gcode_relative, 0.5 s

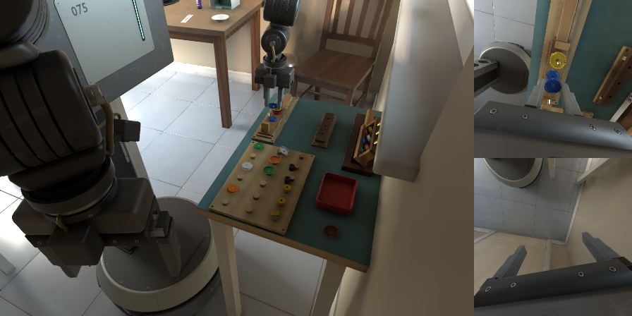R 480 -370 272, 0 0 -100, 88 47 0, 110. L 378 324 75, 0 0 -100, 100 7 0, 31. Camera 696 -455 588, -39 64 -66, 88 48 -5

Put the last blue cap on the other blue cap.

T2 G91 G1 X0.2 Y0.1 Z-11.9 A0.0 B0.0 C0.0 S0.0
